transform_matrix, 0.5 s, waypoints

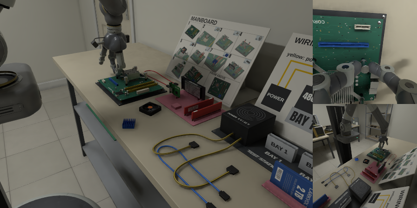R 503 222 59, -1 12 -99, -3 99 12, 9, tips 0 -17 175, 30 110 169, 0 15 178, -30 110 168. Camera 143 -760 434, 44 76 -47, 86 -51 -2
matrix: -1.000 -0.027 -0.007 0.503 -0.028 0.992 0.119 0.222 0.004 0.119 -0.993 0.059; gripper: 0.009; thumb: 0.000 -0.017 0.175; index: 0.030 0.110 0.169; middle: 0.000 0.015 0.178; ring: -0.030 0.110 0.168

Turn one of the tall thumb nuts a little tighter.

matrix: -0.902 0.428 0.054 0.503 0.431 0.896 0.111 0.222 -0.001 0.123 -0.992 0.060; gripper: 0.000; thumb: 0.000 0.011 0.160; index: 0.030 0.104 0.173; middle: 0.000 -0.028 0.151; ring: -0.030 0.097 0.175
